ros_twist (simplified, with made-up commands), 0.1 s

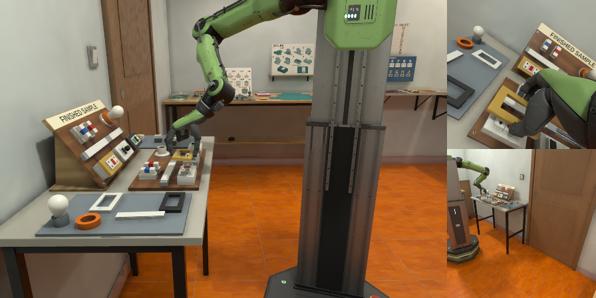R 236 -485 906, 8 -7 -99, 29 -95 9, 52, tips 15 11 124, 24 78 125, 6 78 125, -10 43 56. Base. Camera 1120 -71 1200, -91 -29 -28, -30 95 -1

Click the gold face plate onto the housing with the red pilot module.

twist: {linear: {x: -0.013, y: 0.003, z: -0.029}, angular: {x: 0.10, y: 0.06, z: 0.09}}
gripper: {position: 0.037}
thumb: {thumb_x: -0.010, thumb_y: -0.010, thumb_z: 0.011}
index: {index_x: 0.000, index_y: 0.000, index_z: 0.000}
middle: {middle_x: 0.000, middle_y: 0.000, middle_z: 0.000}
ring: {ring_x: 0.000, ring_y: 0.000, ring_z: 0.000}
cmd_vel: {linear: {x: 0.000, y: 0.000}, angular: {z: 0.00}}
